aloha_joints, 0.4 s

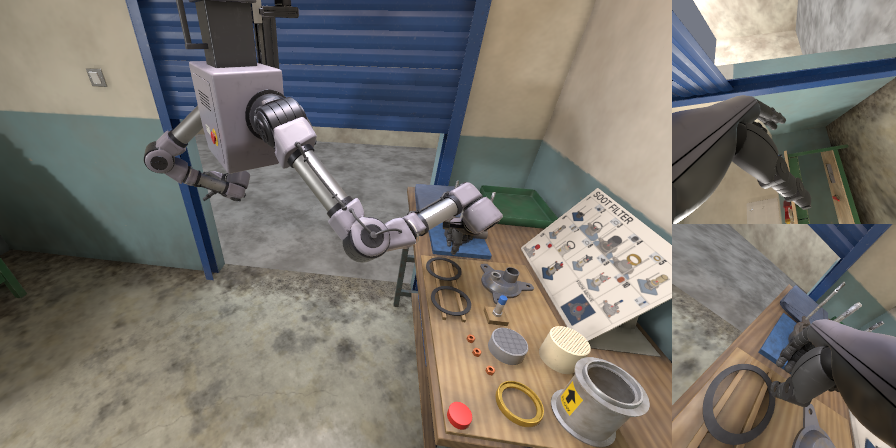R joints 13 48 89 79 -76 -52, 494 -462 947, 4 4 -100, 64 77 6, 22, tips 15 28 124, 22 65 125, 5 66 125, -11 40 65, -27 38 59. L joints -57 12 115 -43 -111 73, -87 463 889, -83 26 -49, -21 -96 -16, 96, tips 15 12 123, 26 -105 124, 5 -106 125, -16 -106 122, -40 -102 103. Torso joints 518. Base. Camera -248 -934 1543, 45 71 -54, 85 -52 1
[-1.002, 0.217, 2.002, -0.754, -1.937, 1.275, 1.00, 0.015, 0.012, 0.123, 0.026, -0.105, 0.124, 0.005, -0.106, 0.125, -0.016, -0.106, 0.122, -0.040, -0.102, 0.103, 0.220, 0.841, 1.554, 1.385, -1.330, -0.904, 0.23, 0.015, 0.028, 0.124, 0.022, 0.065, 0.125, 0.005, 0.066, 0.125, -0.011, 0.040, 0.065, -0.027, 0.038, 0.059, 0.518, 0.000, 0.000, 0.000]

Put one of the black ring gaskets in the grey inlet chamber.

[-1.002, 0.215, 2.002, -0.755, -1.936, 1.275, 1.00, 0.015, 0.012, 0.123, 0.026, -0.105, 0.124, 0.005, -0.106, 0.125, -0.016, -0.106, 0.122, -0.040, -0.102, 0.103, 0.207, 0.723, 1.512, 1.274, -1.312, -0.947, 0.24, 0.015, 0.027, 0.124, 0.022, 0.066, 0.125, 0.005, 0.066, 0.126, -0.011, 0.040, 0.066, -0.027, 0.038, 0.060, 0.518, 0.000, 0.000, 0.000]
